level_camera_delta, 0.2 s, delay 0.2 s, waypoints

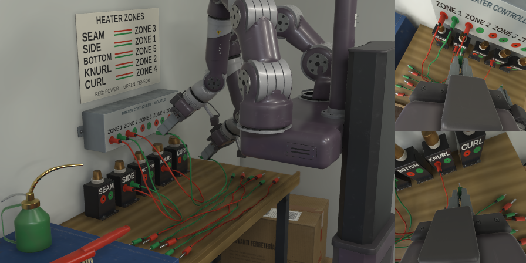R 30 561 1787, -54 72 44, 63 0 78, 9. L -102 424 1608, -67 71 21, 31 1 95, 10. Base. Camera 680, 0 26 97, 100 1 0

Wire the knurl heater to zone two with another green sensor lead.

R436532528499486501491 L461511544501517500490 B500500500
